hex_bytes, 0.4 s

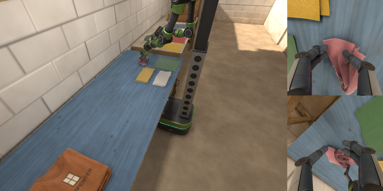R 102 772 1809, -13 99 5, 61 12 -78, 36, tips 0 -27 145, 12 26 147, -12 26 146. L -12 882 1617, 0 100 0, -93 0 38, 36, tips 0 27 146, 12 -26 147, -12 -26 147. Base. Camera 1725, -1 67 75, 100 2 0

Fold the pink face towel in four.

800800800800800800B6C80080080080080080080080080080080C8DB800800800B73800800800800800800800800800800800800
